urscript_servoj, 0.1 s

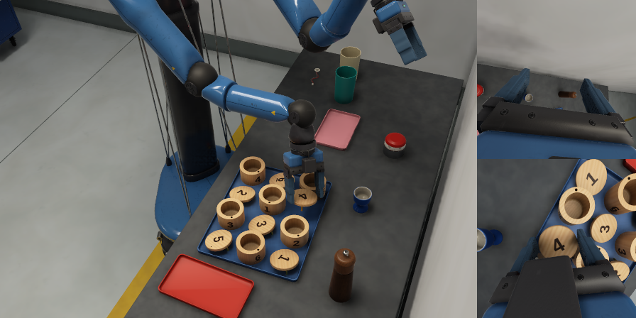R joints -28 40 58 -21 -81 37, 684 14 86, 41 -19 -89, -19 -97 12, 74. L joints 3 54 99 0 -105 -143, 737 255 470, 75 4 -66, 44 -77 45, 94. Torso joints 671. Camera 1418 -508 1146, -64 29 -71, 47 88 -6
servoj([-0.4888, 0.6923, 1.0152, -0.3745, -1.4182, 0.6532]) # right
rq_move(55) # right
servoj([0.0609, 0.9405, 1.7363, 0.0042, -1.8251, -2.4963]) # left
rq_move(0) # left
set_torso([0.671])

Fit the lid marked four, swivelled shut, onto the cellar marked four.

servoj([-0.4857, 0.5839, 1.2858, -0.3075, -1.5935, 0.5156]) # right
rq_move(87) # right
servoj([0.0595, 0.9404, 1.7386, 0.0025, -1.8268, -2.4962]) # left
